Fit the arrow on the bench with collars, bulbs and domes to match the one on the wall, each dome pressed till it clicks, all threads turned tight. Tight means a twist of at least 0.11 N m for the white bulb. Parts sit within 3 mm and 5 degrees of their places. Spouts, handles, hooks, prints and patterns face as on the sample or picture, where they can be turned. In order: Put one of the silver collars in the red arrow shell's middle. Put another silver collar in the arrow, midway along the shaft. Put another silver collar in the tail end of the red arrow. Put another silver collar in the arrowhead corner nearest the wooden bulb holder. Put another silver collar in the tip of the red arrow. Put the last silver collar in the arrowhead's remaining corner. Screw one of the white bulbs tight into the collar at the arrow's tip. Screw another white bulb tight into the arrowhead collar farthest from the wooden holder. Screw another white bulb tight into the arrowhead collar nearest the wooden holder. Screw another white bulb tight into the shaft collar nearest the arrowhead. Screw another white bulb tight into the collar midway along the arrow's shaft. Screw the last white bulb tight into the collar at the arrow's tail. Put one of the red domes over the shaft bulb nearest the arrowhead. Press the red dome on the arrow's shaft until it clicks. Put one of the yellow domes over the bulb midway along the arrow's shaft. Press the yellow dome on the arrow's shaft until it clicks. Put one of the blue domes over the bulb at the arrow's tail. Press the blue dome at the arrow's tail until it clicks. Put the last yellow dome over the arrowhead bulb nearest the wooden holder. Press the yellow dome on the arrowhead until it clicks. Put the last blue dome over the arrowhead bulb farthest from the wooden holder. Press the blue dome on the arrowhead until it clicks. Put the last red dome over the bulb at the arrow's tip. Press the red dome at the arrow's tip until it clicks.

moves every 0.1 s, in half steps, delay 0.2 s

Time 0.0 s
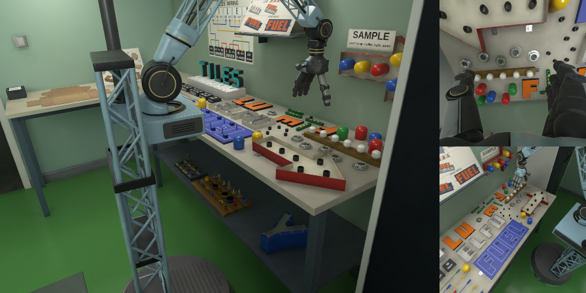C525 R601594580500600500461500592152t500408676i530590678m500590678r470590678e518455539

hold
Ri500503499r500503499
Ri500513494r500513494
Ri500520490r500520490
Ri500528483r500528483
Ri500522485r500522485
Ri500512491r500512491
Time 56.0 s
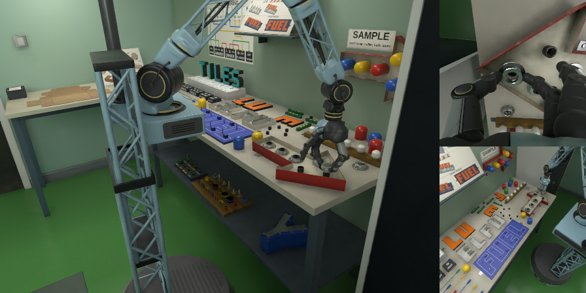C525 R597638504500600500446500584041t500466676i530595676m500531678r470595676e537471499

R501506504
R504504501
R502504499
R501508498
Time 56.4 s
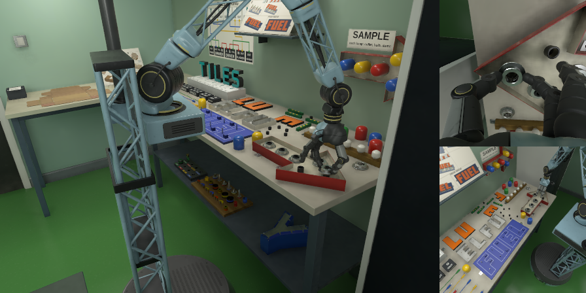C525 R597640504500600500446500584041t500466675i530595676m500531678r470595676e538472499

R498514499
R500518500
R500516500
R500510500
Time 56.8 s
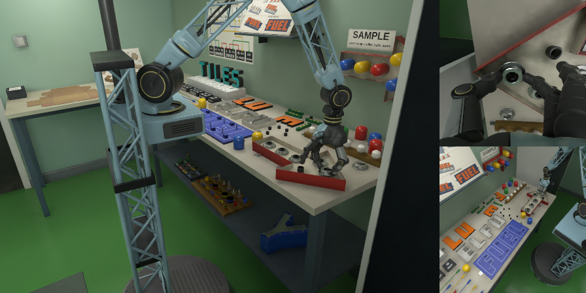C525 R597642504500600500446500584041t500467675i530595676m500531678r470595676e539474499

R500506500
R500504500
hold
hold
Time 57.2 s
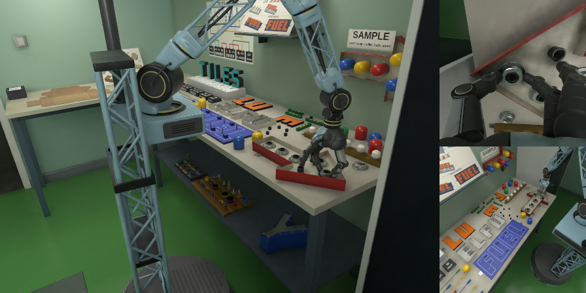C525 R597644504500600500446500584041t500467675i530595676m500531678r470595676e540475499

hold
Rt500504499m500493498
Rt500501500m500499500
Rt500499500m500501500
Rm500501500
Rt500498500m500501500
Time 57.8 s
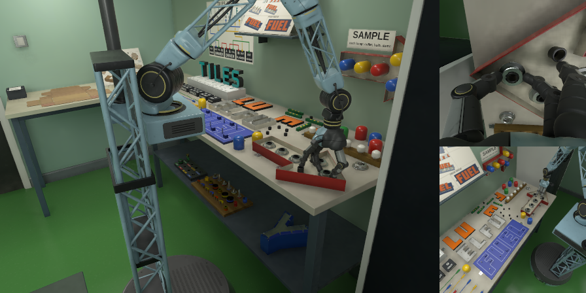C525 R597644504500600500446500584041t500466675i530595676m500531678r470595676e540475499

Rm500501500
Rt500497500m500503500
Ri500504498m500504500r500504498
Ri500515492r500516491
Ri500520488r500519489
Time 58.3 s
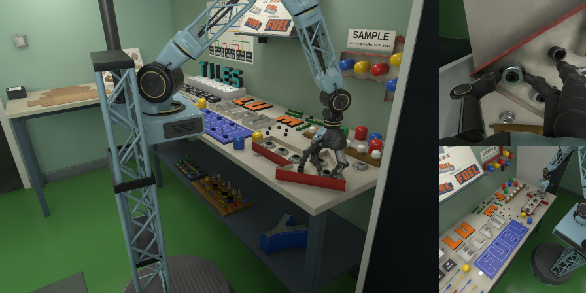C525 R597644504500600500446500584047t500464676i530595676m500534678r470595676e540475499

R500496500i500519488r500519488
R500486500i500515489r500515489
R509474507r500511491
R521464514i500507495r500507494
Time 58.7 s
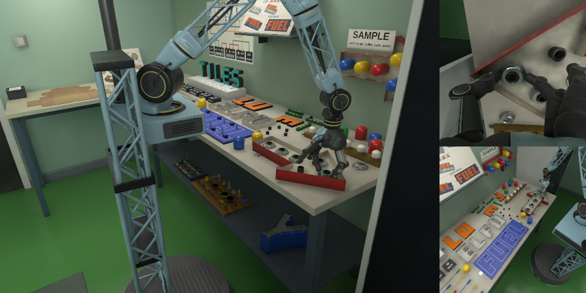C525 R597644504500600500446500584050t500463676i530613666m500536678r470613666e540475499

R545466527i500504497
R567478537
R585492546r500501499
R591500552
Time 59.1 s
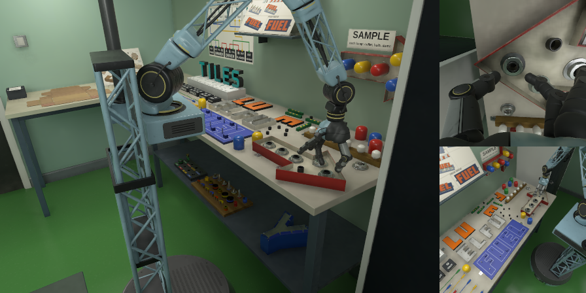C525 R604637508500600500446500584050t500463676i530624657m500536678r470624658e540474501

R593500555e541544538
R593500555
R591504552
R584512548
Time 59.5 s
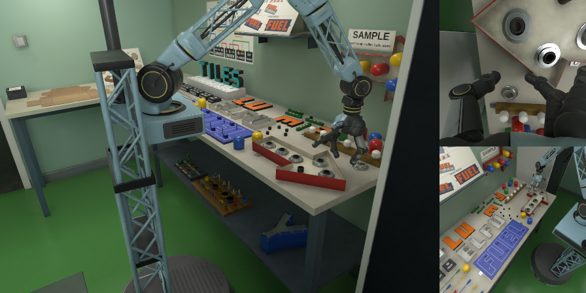C525 R620637517499600500446499584050t500463676i530624657m500536678r470624657e546480506

R569516537
R545518525
R523516513
R509512505
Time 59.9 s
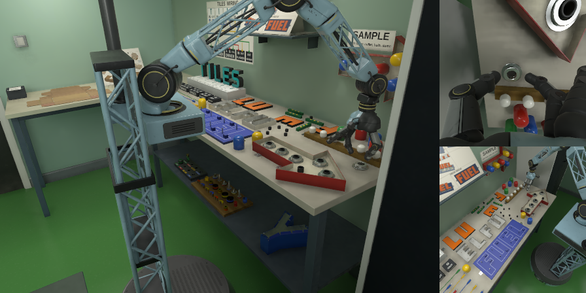C525 R638639527499600500446499584050t500463676i530624657m500536678r470624657e554492512

R502508501
R500504500
hold
hold
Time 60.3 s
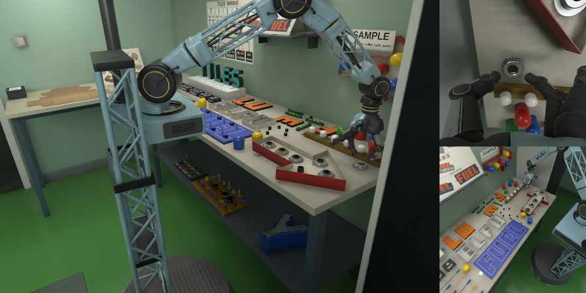C525 R641642529500600500446500584050t500463676i530624657m500536678r470624657e557495514

hold
hold
R498516499t500497500m500503499
R498530499
R498534499t500497500m500502500
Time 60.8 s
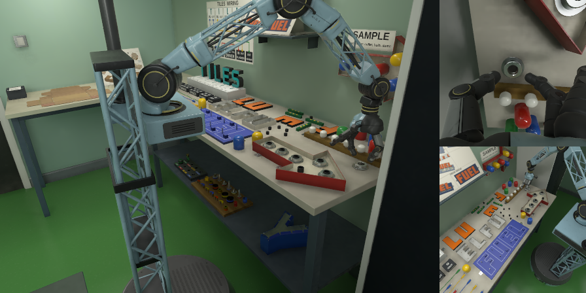C525 R641642529500600500446500584051t500462676i530624657m500536678r470624657e557495514

R500528500
R498522499
R500516500
R500510500
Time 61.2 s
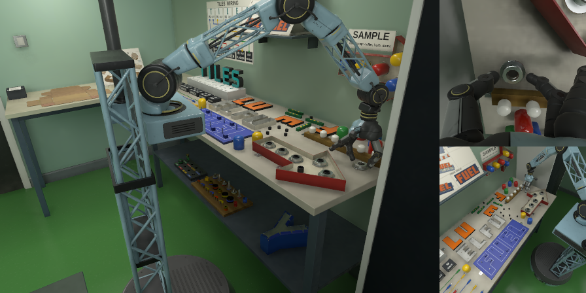C525 R641649529500600500446500584056t500460676i530624657m500539678r470624657e559499514

hold
hold
hold
Rt500503500m500496500
Rt500505500m500495500
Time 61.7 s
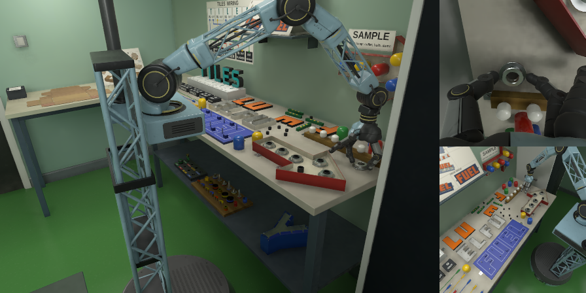C525 R641650529500600500446500584056t500460676i530624657m500539678r470624657e559501514

Rm500495500
Rt500504500m500495500
Rt500504500m500495500
Rt500504500m500495500
Rt500499500m500499500
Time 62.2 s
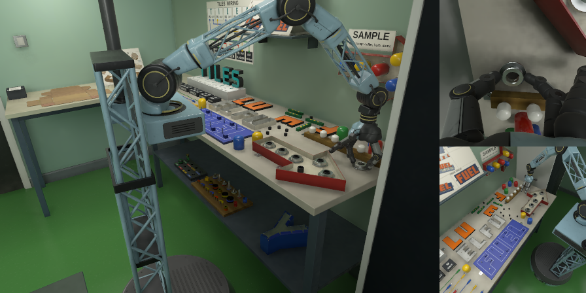C525 R641650529500600500446500584046t500464676i530624657m500533678r470624657e559501514

Rt500502500i500499501m500495499r500499501
Rt500505499i500494505m500490497r500495504
Rt500508498i500493506m500488496r500493506
Ri500492506r500492506
Rt500509498i500492506m500488497r500492506
R500496500t500508498i500492506r500492506
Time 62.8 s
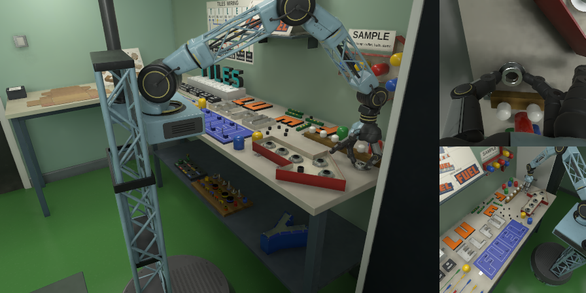C525 R641650529500600500446500584042t500465676i530619662m500531678r470619661e559501514

R500492500i500492505r500492505
R500486500i500492505m500487497r500492505
R500480500i500492505r500492505
R492466498500496500500i500492505r500492505
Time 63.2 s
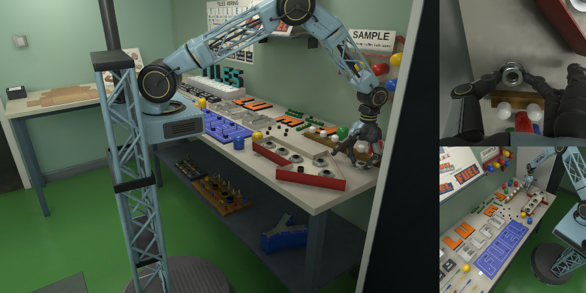C525 R641650529500600500446500584042t500466675i530611668m500531678r470611667e559500514

R478448496500490500500i500492504m500487496r500492504
R457438490500480500500r500492504
R434442484500468500500i500496502r500493503
R416458481499460502500i500496502
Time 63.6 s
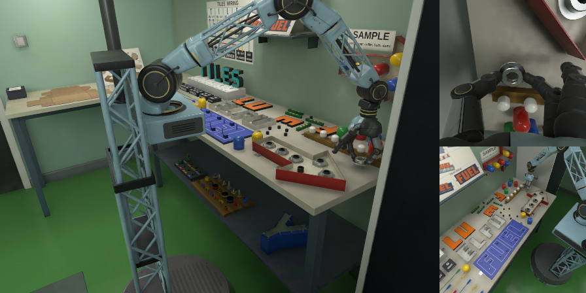C525 R638641528500600500441500581042t500466675i530599674m500531678r470600673e554491511

R406476478499454502500
R402490479499452502500
R401498477499450502500e457454469
R401500477501450502500e458458470
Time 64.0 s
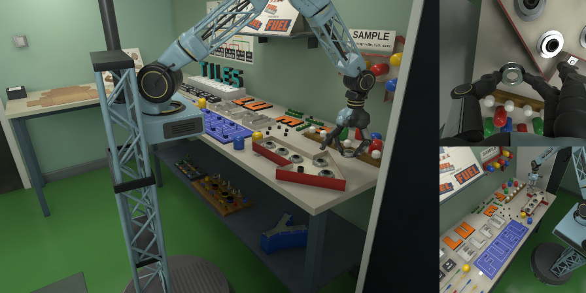C525 R620634524501600500420501560042t500466675i530595676m500531678r470595676e543478504

R400500479501452502500e458460466
R400498479499452502500
R401498477499452502500
R406500480502454501500
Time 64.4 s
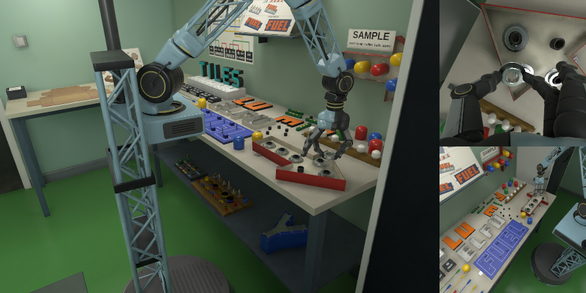C525 R602634520500600500405500531042t500466675i530595676m500531678r470595676e537471500

R412502480502458501500
R430504483499466502500e475486470
R453504489499478502500e485496473
R476506496499488502500e495502482
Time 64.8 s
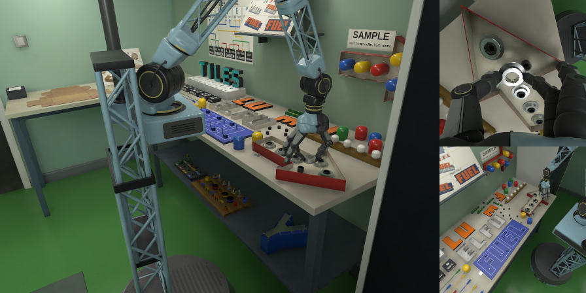C525 R579634515501600500400501494042t500466675i530595676m500531678r470595676e527463492

R492508498e502504492
R498508499e507506498
Re504504499
R500502500
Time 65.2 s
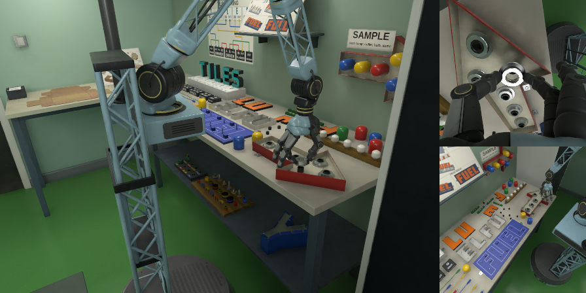C525 R575635514500600500401500486042t500466675i530595676m500531678r470595676e527464490

hold
hold
hold
hold
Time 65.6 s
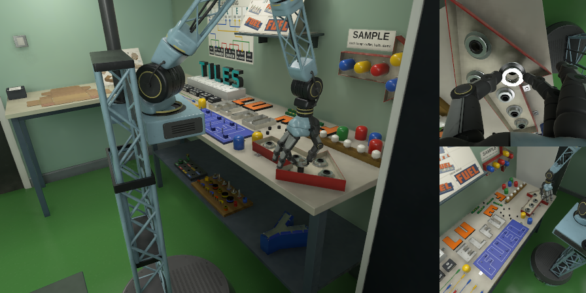C525 R575636514500600500401500486042t500466675i530595676m500531678r470595676e527464490

R501506498
R501514498
R501516498
R498514499
R498510501
